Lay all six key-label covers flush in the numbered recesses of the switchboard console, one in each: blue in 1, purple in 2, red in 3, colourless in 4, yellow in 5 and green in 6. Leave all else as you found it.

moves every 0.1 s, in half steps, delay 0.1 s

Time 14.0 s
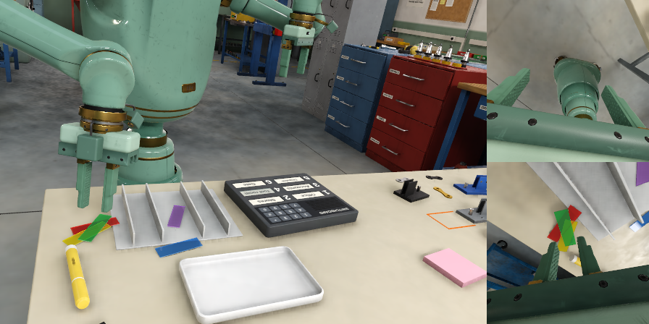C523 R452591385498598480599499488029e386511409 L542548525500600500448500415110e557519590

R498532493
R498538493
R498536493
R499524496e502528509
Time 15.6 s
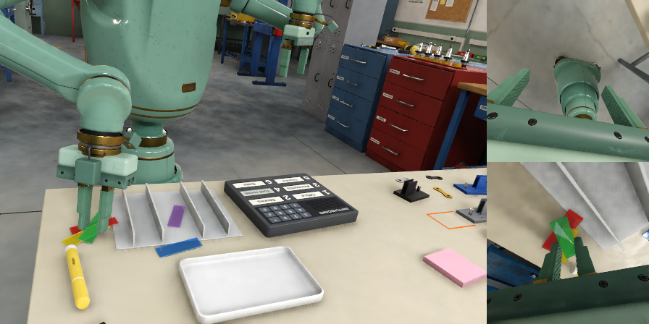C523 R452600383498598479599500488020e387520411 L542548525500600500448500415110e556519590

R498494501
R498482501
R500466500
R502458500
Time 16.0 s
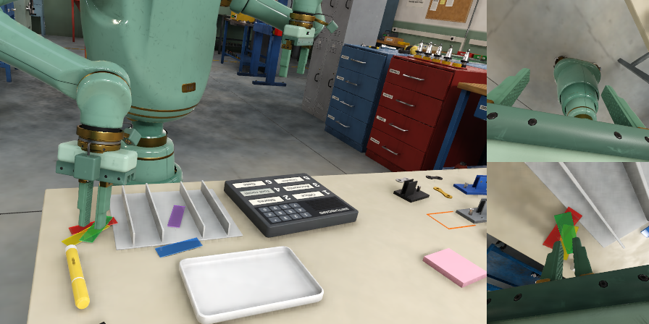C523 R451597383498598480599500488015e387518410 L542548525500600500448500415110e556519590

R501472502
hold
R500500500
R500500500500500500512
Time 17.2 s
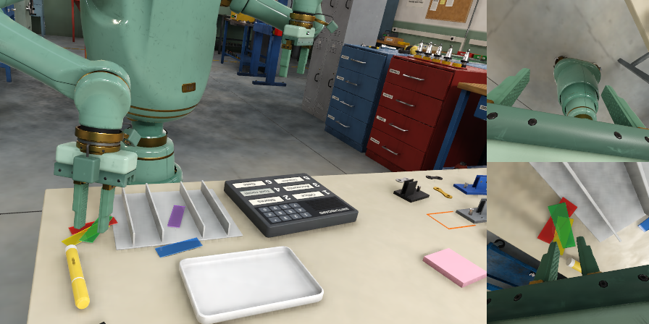C523 R452598380498598480599500489027e388519410 L542548525500600500448500414110e556519590

R499512498
R500508500
R500504500
hold
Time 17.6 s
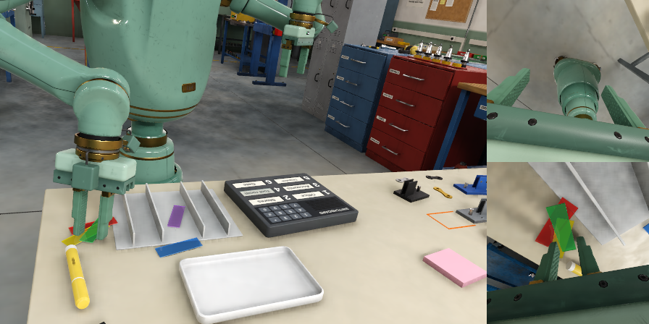C523 R452600379498598480599500489028e388521411 L542548525500600500448500415110e556519590

hold
R498500500500500500489
hold
hold
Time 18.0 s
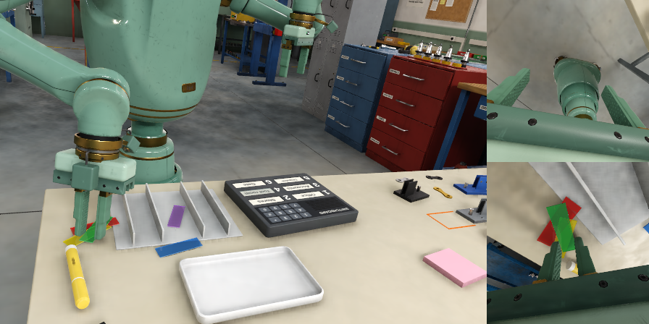C523 R452600379498598480599500489021e388521411 L542548525500600500448500415110e556519590

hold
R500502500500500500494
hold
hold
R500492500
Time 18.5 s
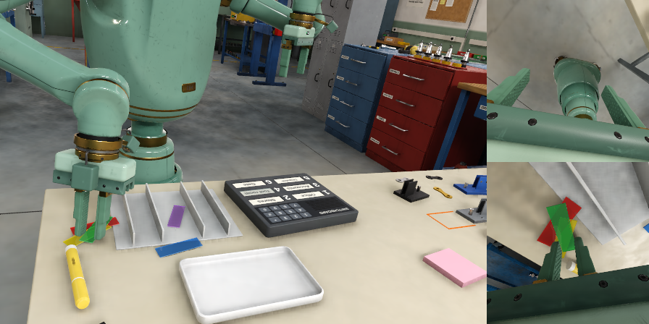C523 R452600379498598480599500489021e388521411 L542548525501600500448500415110e556519590

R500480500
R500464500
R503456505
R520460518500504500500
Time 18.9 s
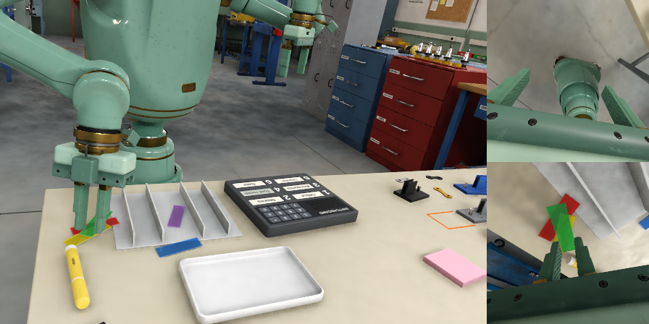C523 R452596379498598480599500489021e388518410 L542548525500600500448500415110e556519590

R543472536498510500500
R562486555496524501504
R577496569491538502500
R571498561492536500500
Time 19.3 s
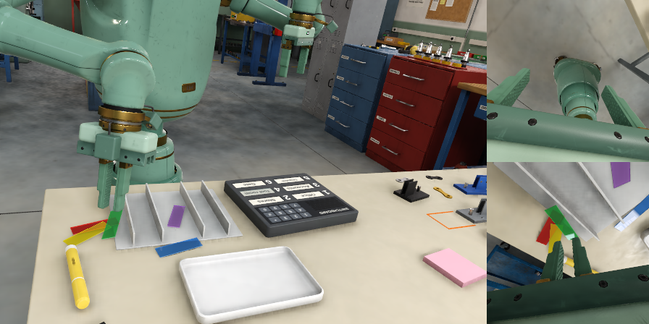C523 R460589387496598478598500479016e392523410 L542548525501600500448500415110e556519590

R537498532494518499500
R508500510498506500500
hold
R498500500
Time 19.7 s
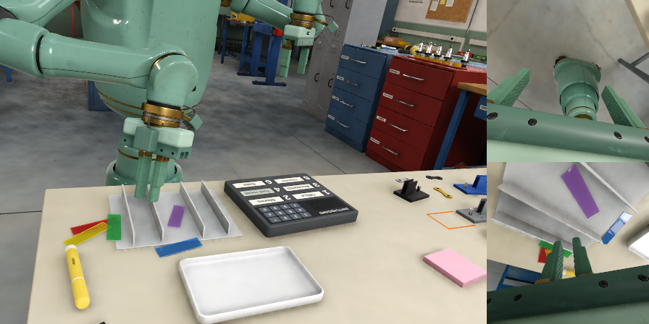C523 R470589395492596475593498463016e402532411 L542548525501600500448500415110e556519590

R500500500500500500540
R496498499502506499540
R487498495507514498540
R480500491514528495526
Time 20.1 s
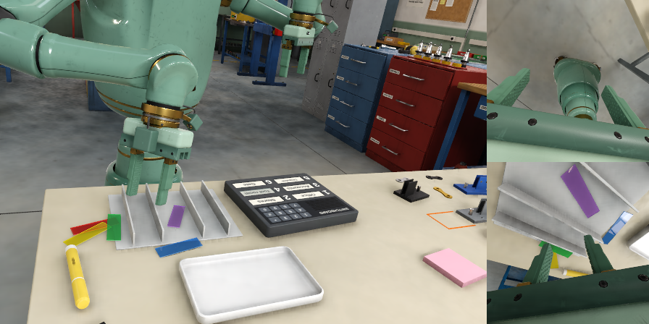C523 R470589395492597476592498461056e402531410 L542548525500600500448500414110e556519590

R480502489518540492500
R478500488521550489500
R476498488522558485500
R479500486521558483500
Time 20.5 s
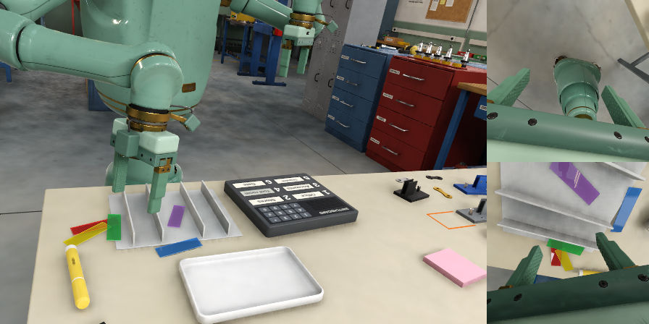C523 R465589393493599491577500436082e398527409 L542548525500600500448500415110e556519590

R479500484519556480500
R483498487515548481500
R486498488513540483500
R488502489507530487500
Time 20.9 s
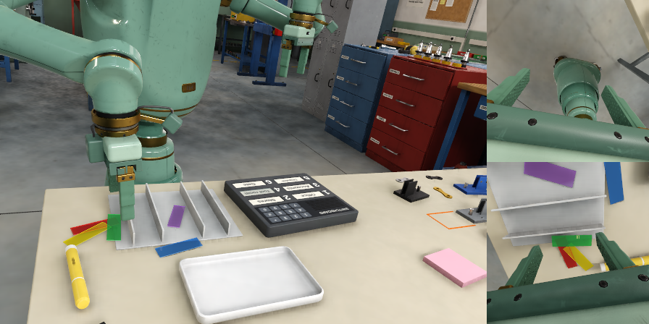C523 R461589389507600506544503410082e390519409 L542548525500600500448500415110e556519590

R488504489504518493500e483486504
R489504493503510497500e489494503
R495502497500504498500
hold
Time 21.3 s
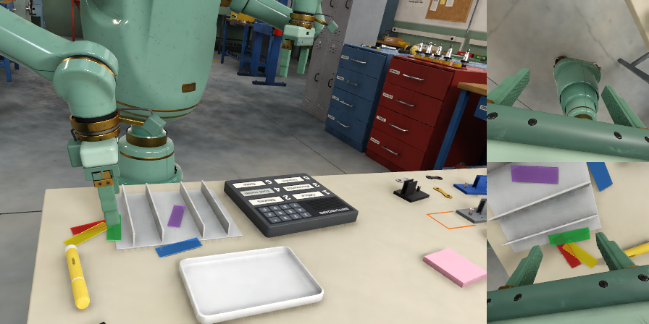C523 R459590387515598509528504404082e386516410 L542548525500600500448500414110e556519590

hold
R500502502
R501516502500498500500
R503530503
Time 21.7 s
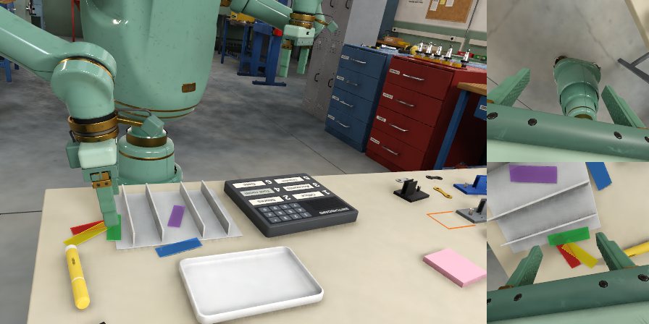C523 R459591387515598509528504404082e386516410 L542548525500600500448500415110e556519590

R503534503
R501534502
R501524502
R502512500
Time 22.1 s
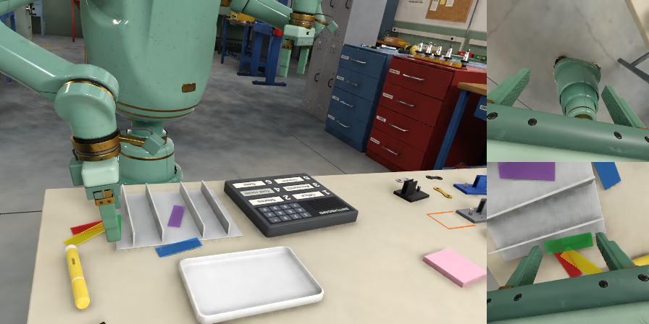C523 R459599388515598509529504404082e388522411 L542548525500600500448500415110e556519590

hold
R500500500
R500500502500500500487
hold
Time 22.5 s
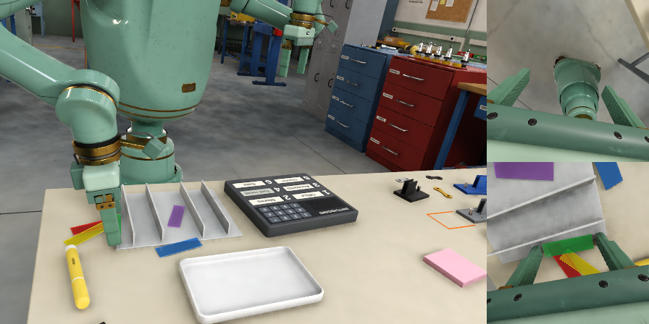C523 R460600388515598509529504404082e388523412 L542548525501600500448500414110e556519590

hold
R500498500
hold
R500498500500500500494
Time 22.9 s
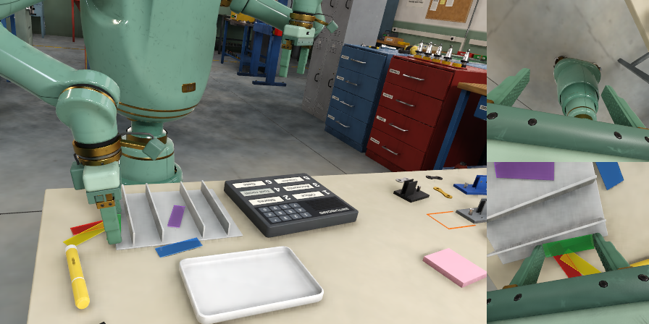C523 R460600388515598509529504404074e388524412 L542548525500600500448500414110e556519590

hold
hold
R500490500
R500478500
R498464500
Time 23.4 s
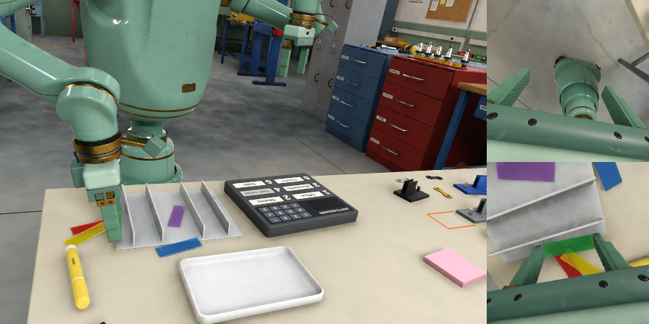C523 R460598388515598509529504404074e388523411 L542548525500600500448500415110e556519590

R503458505
R525464523500508500500
R551474542499522504500
R573488560498544508500
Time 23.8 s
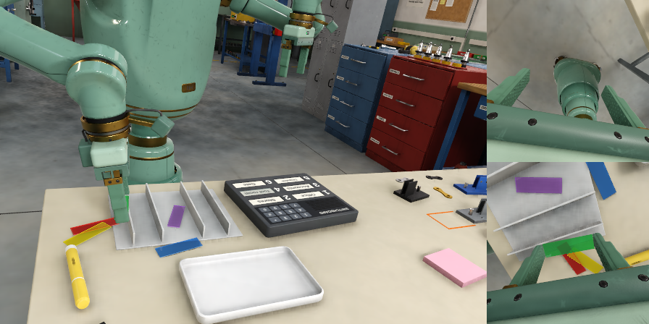C523 R463590391515599508524504403074e388518410 L542548525501600500448500415110e556519590

R587496572497564512500
R592498575497574512500
R594498578499576512500
R591500579501576513500
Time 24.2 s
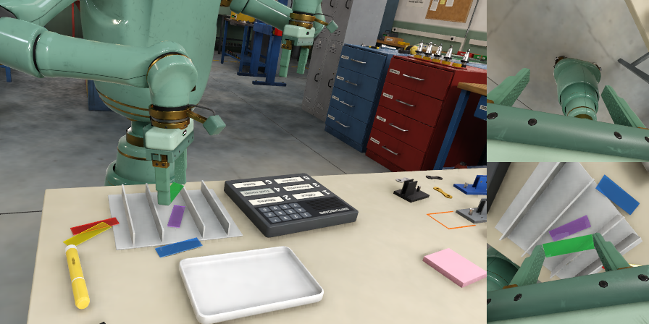C523 R483589407508600500475502403074e403531410 L542548525501600500448500415110e557519590

R591500579503576513500e619540520
R589498579505574512500e617528526
R586498576506570510500e609514528
R574500566505556505500e590508529
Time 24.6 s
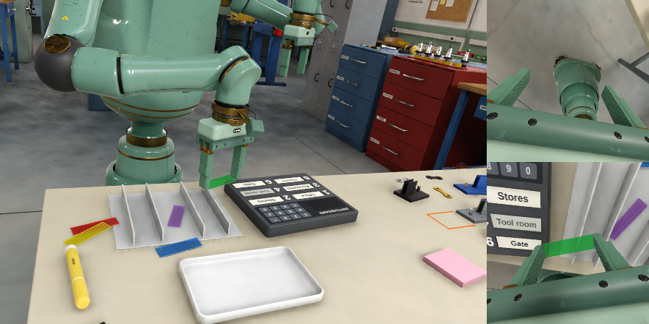C523 R503589424498600501427500432074e429540414 L542548525501600500448500414110e557519590

R562502557503540503500
R542506538502522500500
R525510523502510500500
R510508511
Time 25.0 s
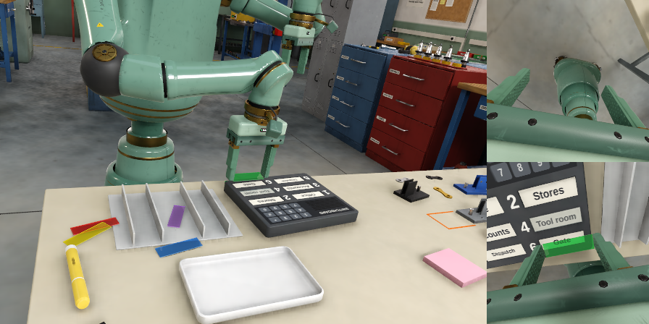C523 R516591434496600504412498453074e446541420 L542548525501600500448500415110e556519590

R501502502500500498500
hold
hold
R500504500497498495500
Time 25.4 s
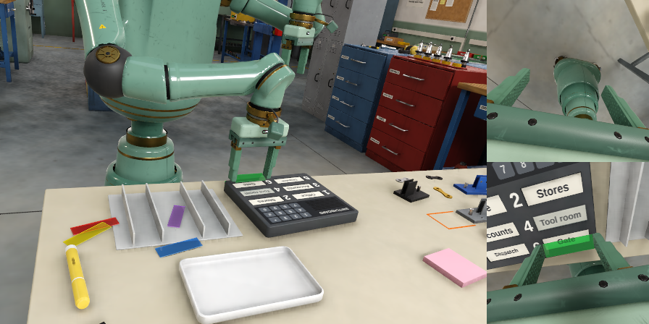C523 R516591435496600504411499454074e447542421 L542548525500600500448500414110e556519590

R500508502494498492500
R500508502
R500508502
R500506500
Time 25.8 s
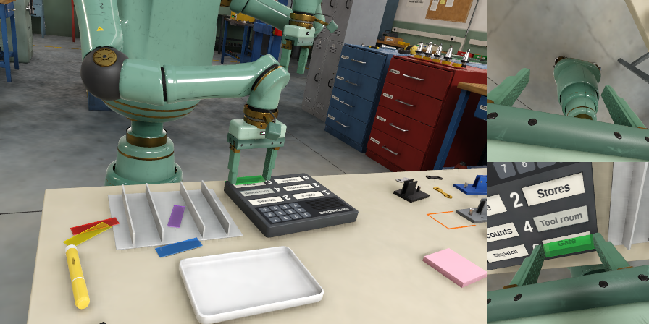C523 R516593435500600502412501453074e445543421 L542548525500600500448500414110e556519590

R500506500
hold
hold
R504500501
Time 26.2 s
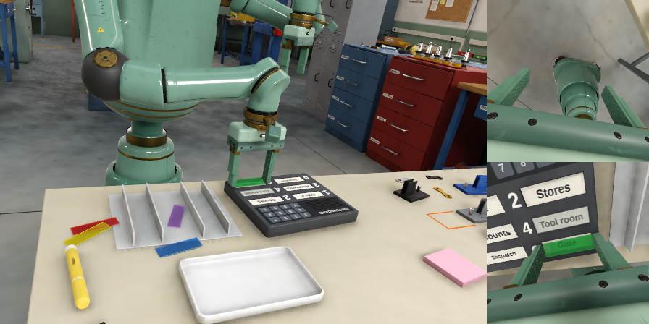C523 R517594435500600502412500453074e445544422 L542548525500600500448500415110e556519590

hold
R504502501504500499500
R502502499506500500500
hold
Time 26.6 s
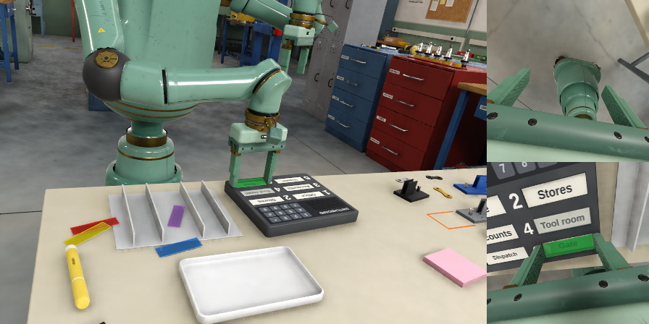C523 R517594435500600504412501453074e446544422 L542548525501600500448500415110e556519590

R503502497
R501502496497500497500
R500502498495500495510
R500502500497500497508
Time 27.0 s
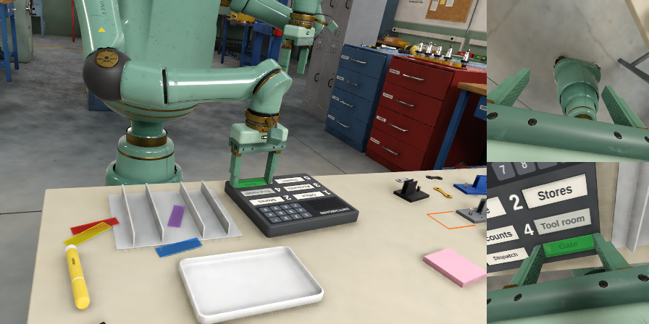C523 R517594435500600503412502453075e446544422 L542548525500600500448500414110e556519590

hold
R500500500
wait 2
R500494500
R497486497500500498460
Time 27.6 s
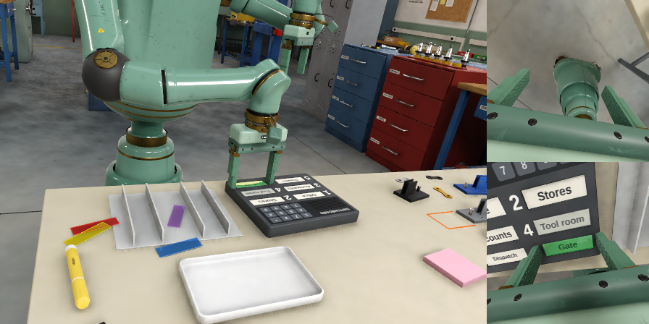C523 R518595435501600502412502453082e446544422 L542548525500600500448500415110e556519590

R478476480499506498460
R455472458492514498460
R432482433484526496483
R416494417481536495500e408486466
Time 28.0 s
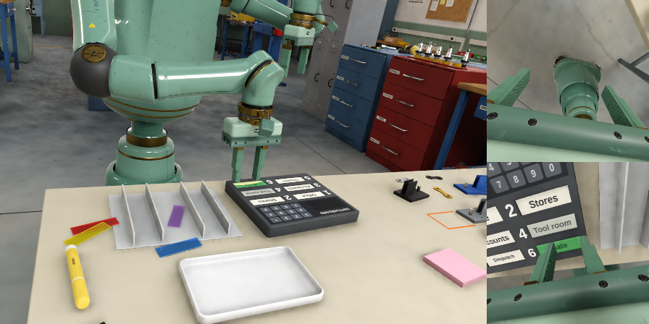C523 R513590430502600499409502458037e440541418 L542548525500600500448500415110e556519590

R409498411479540495500e406484474
R413498414476540496500
R424500427480534499500
R439502441485526502500
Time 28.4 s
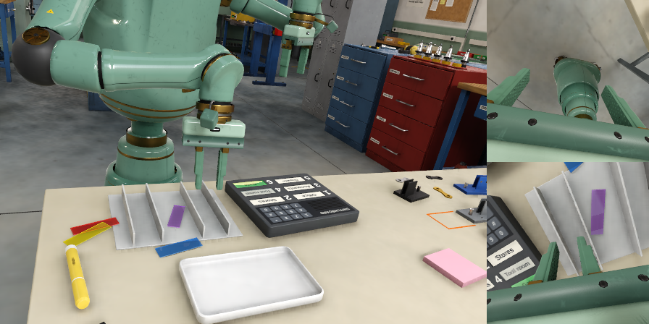C523 R494589411504598482401501486029e420537411 L542548525500600500448500414110e556519590

R458506461491514502500
R475510477496506501500
R488508491
hold
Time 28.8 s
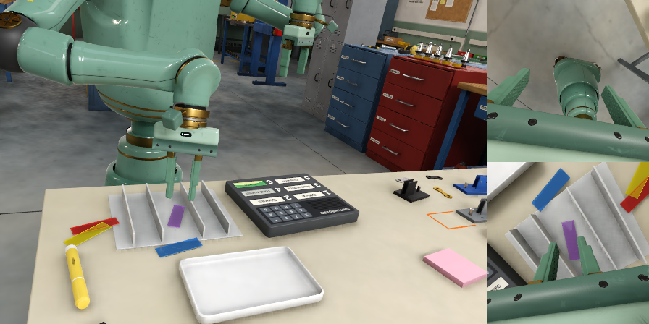C523 R484591402500597474400500499029e411533410 L542548525500600500448500414110e556519590

hold
hold
R499516498
R500532494
R498538491
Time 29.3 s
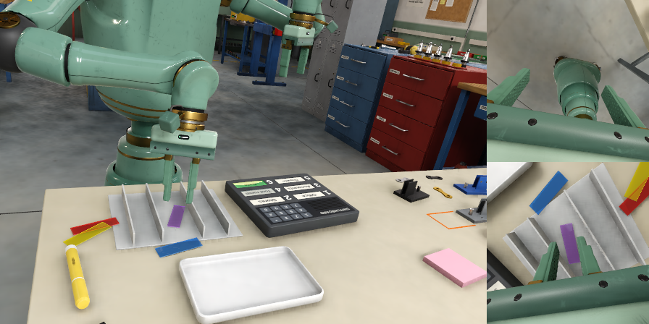C523 R483592401500597474400500499029e411534410 L542548525500600500448500415110e556519590

R498534491
R499522496
R500512498
hold
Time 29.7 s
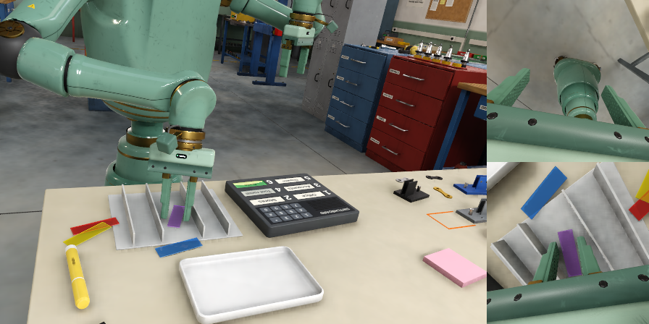C523 R483600399500597474400500499029e411537412 L542548525500600500448500415110e556519590

hold
hold
R498504500500500500488
hold
hold
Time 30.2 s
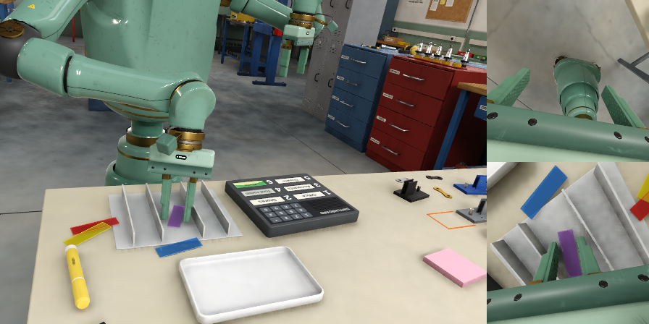C523 R483600399501597474400500499027e411537412 L542548525501600500448500414110e556519590

hold
hold
R498504500500500500494
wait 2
R498494500
R498482500
R500466498
